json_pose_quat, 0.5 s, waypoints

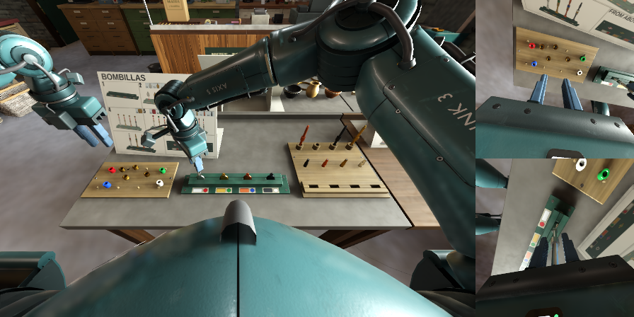R 405 128 113, 0 0 -100, 77 64 0, 28. L 421 377 190, 0 0 -100, 0 -100 0, 30. Base. Head 0 50. Camera 106 0 492, 64 0 -77, 0 -100 0
{"right": {"position": [0.405, 0.128, 0.113], "rotation": [0.001, -0.424, -0.906, 0.001], "gripper": 0.028}, "left": {"position": [0.421, 0.377, 0.190], "rotation": [0.002, -1.000, 0.000, -0.001], "gripper": 0.030}, "base": [0.000, 0.000, 0.000], "head": [0.001, 0.871]}

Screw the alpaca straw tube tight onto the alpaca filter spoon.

{"right": {"rotation": [0.001, 0.104, -0.995, 0.001]}, "left": {"rotation": [0.003, -1.000, -0.001, -0.001]}}
